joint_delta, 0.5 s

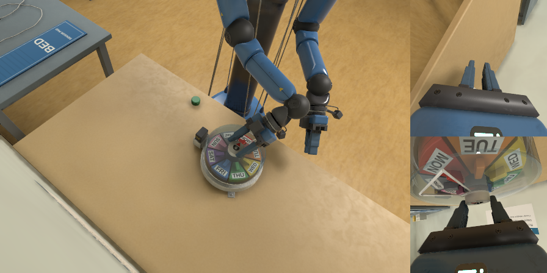R joints -50 35 56 -51 -97 94, 557 79 923, 52 -58 -62, 75 67 0, 51. L joints 16 -23 120 0 -44 -89, 455 325 890, 77 22 -60, 57 19 80, 21. Torso joints 707. Base. Camera 1006 78 1677, -51 -12 -85, -34 94 7

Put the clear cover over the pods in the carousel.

R499502480502511514490 B500500500
